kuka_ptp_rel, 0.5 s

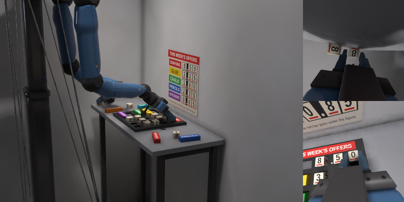R joints -17 -3 83 -20 -38 29, 545 -123 41, 71 0 -70, -1 -100 0, 29. L joints 1 -1 71 -56 -91 -64, 338 406 28, -24 82 -52, -96 -28 0, 39. Torso joints 841. Base. Camera -439 -1949 663, 42 87 -25, 90 -43 1

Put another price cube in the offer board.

R: PTP_REL {A1 0.06, A2 0.13, A3 -0.59, A4 -0.11, A5 0.36, A6 0.10}
R: GRIP(44.1)
L: PTP_REL {A1 -0.18, A2 0.41, A3 -1.65, A4 -0.40, A5 0.49, A6 1.38}
L: GRIP(24.1)
